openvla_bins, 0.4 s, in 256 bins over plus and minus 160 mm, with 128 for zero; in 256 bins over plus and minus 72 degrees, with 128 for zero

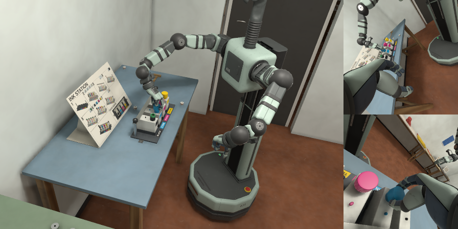R -80 -45 1592, -7 80 59, 81 39 -43, 32, tips 13 16 104, 20 60 105, 6 61 105, -9 36 47. L 208 161 1245, -7 80 59, 41 56 -72, 39, tips 13 -14 105, 20 -65 105, 5 -65 105, -8 -34 56. Base. Camera 1864, 7 -80 -59

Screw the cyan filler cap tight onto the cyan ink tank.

128 131 130 128 128 128 52 128 128 128 128 128 128 128 128 128 128 128 128 128 128 128 128 128 128 121 128 128 128 128 128 128 128 128 128 128 128 128 128 128 128
